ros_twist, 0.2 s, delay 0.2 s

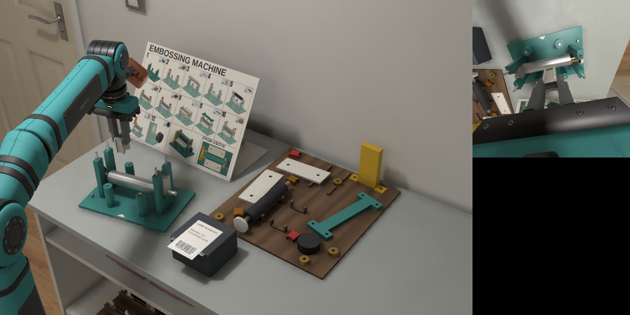R 563 19 209, 0 -1 -100, 13 99 -1, 22. Base. Camera -660 -690 1117, 77 26 -58, 29 -96 -3

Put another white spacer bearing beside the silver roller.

twist: {linear: {x: 0.015, y: 0.067, z: -0.064}, angular: {x: 0.00, y: 0.00, z: 0.00}}
gripper: {position: 0.000}
cmd_vel: {linear: {x: 0.000, y: 0.000}, angular: {z: 0.00}}
